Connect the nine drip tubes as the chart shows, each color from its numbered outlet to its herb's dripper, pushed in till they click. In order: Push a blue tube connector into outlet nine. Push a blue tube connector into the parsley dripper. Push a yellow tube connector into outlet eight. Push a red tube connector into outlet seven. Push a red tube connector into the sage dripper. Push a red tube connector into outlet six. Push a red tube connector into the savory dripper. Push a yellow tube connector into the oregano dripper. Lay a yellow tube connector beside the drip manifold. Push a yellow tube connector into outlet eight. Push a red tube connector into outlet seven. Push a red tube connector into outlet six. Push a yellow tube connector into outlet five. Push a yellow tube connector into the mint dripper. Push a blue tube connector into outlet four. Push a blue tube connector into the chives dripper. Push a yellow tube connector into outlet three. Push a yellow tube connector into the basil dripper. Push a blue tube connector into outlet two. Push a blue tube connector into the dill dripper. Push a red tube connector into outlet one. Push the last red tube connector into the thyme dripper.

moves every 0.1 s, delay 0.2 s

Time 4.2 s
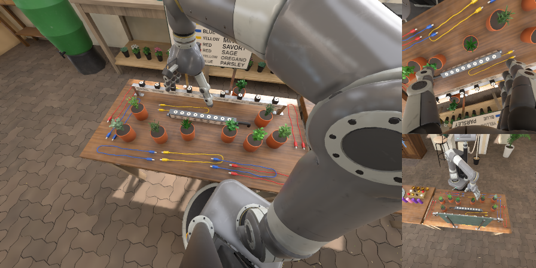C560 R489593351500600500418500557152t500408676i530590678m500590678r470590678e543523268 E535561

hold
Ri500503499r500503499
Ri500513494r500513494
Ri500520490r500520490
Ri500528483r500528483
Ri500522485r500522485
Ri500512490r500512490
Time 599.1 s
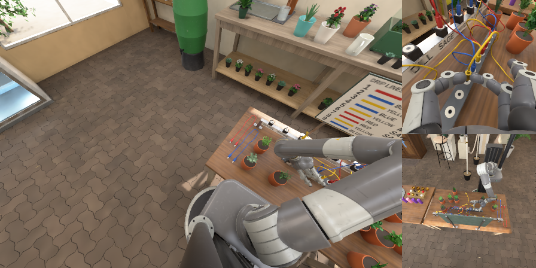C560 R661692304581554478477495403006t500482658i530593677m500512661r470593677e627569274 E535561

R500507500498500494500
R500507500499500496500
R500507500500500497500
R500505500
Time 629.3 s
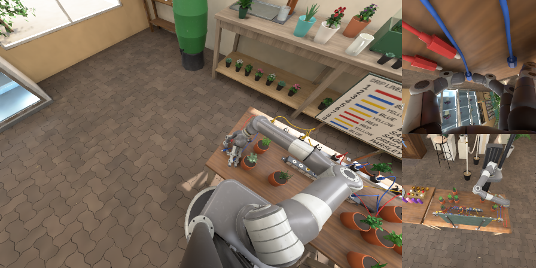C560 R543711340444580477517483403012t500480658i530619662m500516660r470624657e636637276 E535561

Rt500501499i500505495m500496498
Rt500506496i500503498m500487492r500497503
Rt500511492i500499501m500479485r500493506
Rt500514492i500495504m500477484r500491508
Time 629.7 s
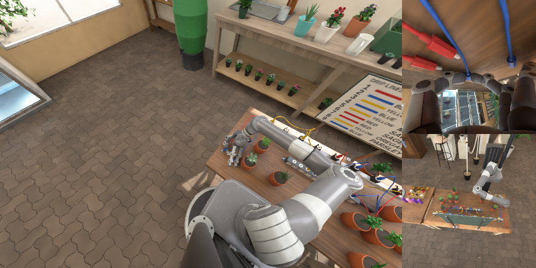C560 R543711340444580476517483403008t500482658i530619662m500513661r470624657e636637276 E535561

R500500500t500515492i500492506m500476484r500492506
R500497500i500492506r500492506
R500490500500500499500i500494504r500493505
R500480500500500498500t500512493i500493505m500480488r500497502
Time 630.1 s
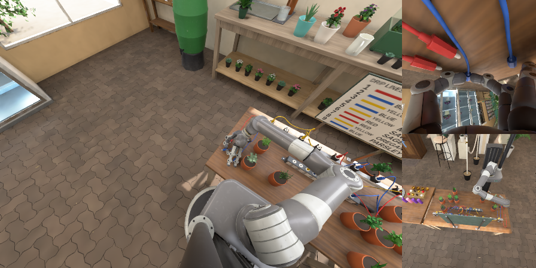C560 R543711340444580476517483403006t500482658i530615665m500512660r470616665e636637276 E535561

R501469500501499496500t500509495i500493505m500486492r500498501e503473505
R501459501502498493500t500507495m500488493e502462508
R501452502503497490500t500509494i500499500m500485491r500502499e499451512
R502450502503496488500t500511494i500502498m500483490
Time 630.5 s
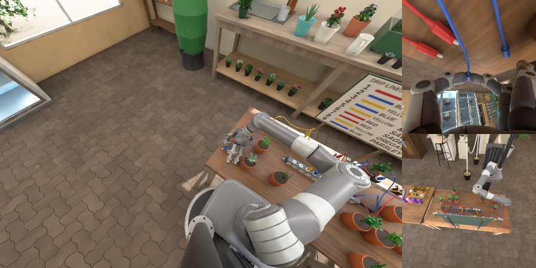C561 R543703340447582477517483403006t500482658i530607671m500512660r470605672e637630277 E535561

R503452501503495486500t500512493i500502498m500481488r500505497e490442515
R504454501504493485500t500513492i500497502m500479486e486445514
R504456501504492485500t500515490i500494503m500477484e483446512
R504457501504491485500e480445509
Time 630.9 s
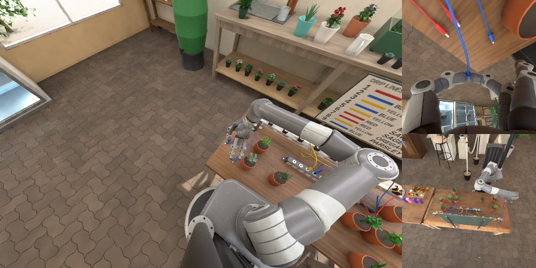C560 R545682340464591479519485403006t500482658i530606671m500512660r470605672e635606282 E535561

R504458501505491485500t500516490i500497501m500476484r500501499e478447506
R504457501505491485500i500497501e477449502
R505457501505491485500i500496502e476452499
R505458501506492485500e475455495
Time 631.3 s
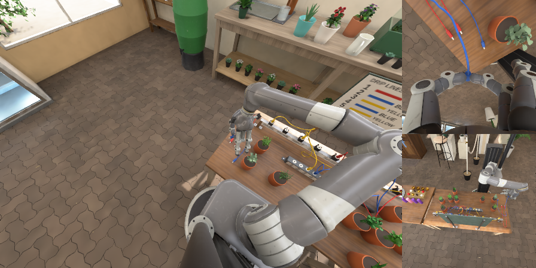C561 R547662341489598484528487405006t500482658i530600674m500512660r470607671e627582286 E535561

R505458501507492486500i500496502e475457491
R504458500507492486500e475459489
R504457500507492485500e475461486
R504455499507492485500e476465483
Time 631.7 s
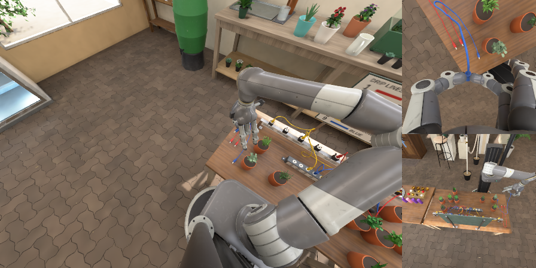C561 R550643341512599494538489408006t500483658i530596676m500512660r470603673e617562283 E535561

R504453499508492486500e477468480
R505452499509492486500e479470478
R505452499509492486500e481473477
R504452499509492486500e483478477
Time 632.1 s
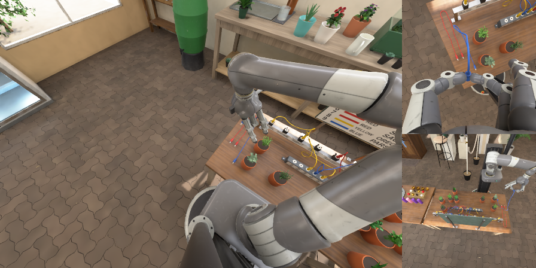C561 R552623341533594508547491412006t500483658i530595677m500512660r470603673e607547275 E535561

R504452499509492486500e486482477
R504452499510492487500e490486478
R505452499510493488500e494489479
R506452499510494488500e496492481
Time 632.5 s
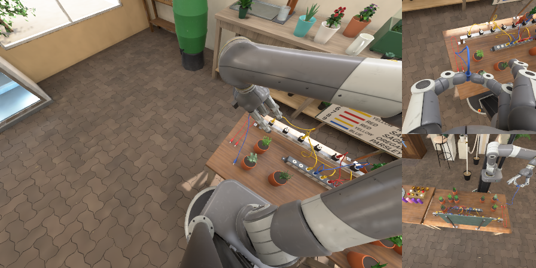C560 R554602341549583526556493418006t500483658i530595677m500512660r470603673e600537265 E535561

R506451499509495489500e497494483
R506450500508496491500e497494485
R507449500506498493500e495493486
R509448500504500495500e493493488
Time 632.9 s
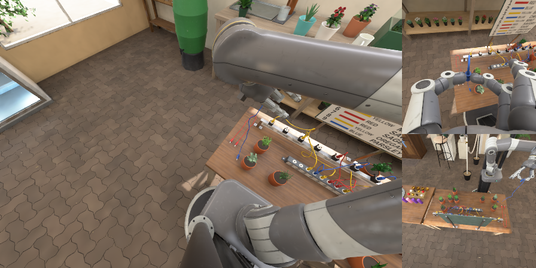C560 R556580341558569543564495423006t500483658i530595677m500512660r470603673e599534257 E535561

R508448500504500495500e489492485
R508449500504500495500e486490482
R512452500504502495500e488492486
R519460500503504496500e493495490
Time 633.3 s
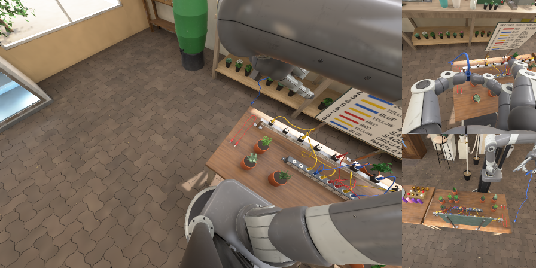C561 R560557341562561549565495424006t500483658i530595677m500512660r470603673e596531251 E535561

R529471501502507497500e493495486
R540483501502510498500e496497485
R547492500501513499500e501499489
R552497501501514500500e503501494
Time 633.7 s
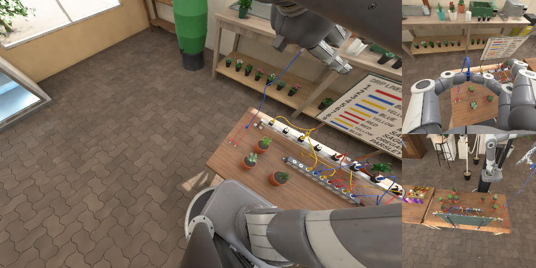C561 R568539341568556548560494421006t500483658i530595677m500512660r470603673e592528245 E535561

R553499501501514500500t500515491m500478487e499499493
R552499500500515499500t500514492i500499500m500480489r500504497e493497492
R551499498500515499500t500515491m500478487
R549499497500514499500t500516489m500476484r500505497
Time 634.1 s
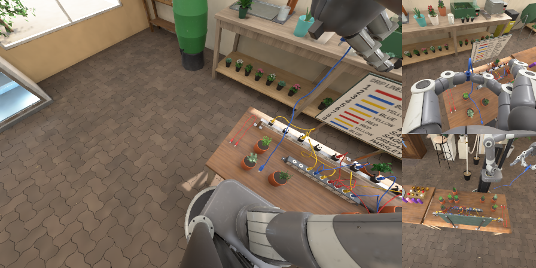C561 R590537341576555534543495410006t500483658i530595677m500512660r470603673e592528241 E535561

R545501489500514500500i500501500
R537502476501515500500
R529504465501516499500e493497483
R524506458500516499500e493497479
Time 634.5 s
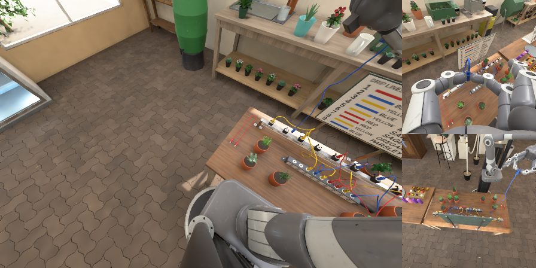C561 R612537338582555515522494403006t500483659i530594677m500512661r470605672e589526239 E535561

R522507455500516500500e491497476
R520508453499516500500e490498475
R518509454499514500500
R516512457499511500500
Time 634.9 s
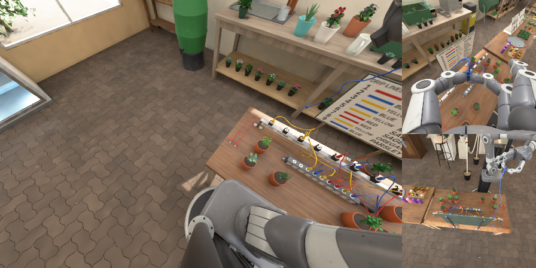C561 R624540321584554496499496400006t500483659i530595677m500512661r470608671e587526229 E535561

R514515458500509501500
R512516460500507501500
R510518461499505501500
R509519462499505501500e506512469
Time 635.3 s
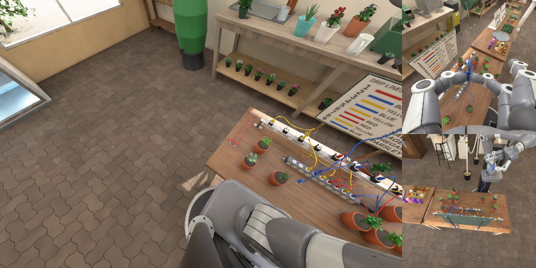C560 R632545299582554482481496402006t500483659i530595677m500512661r470608671e586528214 E535561

R510518461499505501500
R511518461500504501500
R510518461500504501500
R509518461499504501500
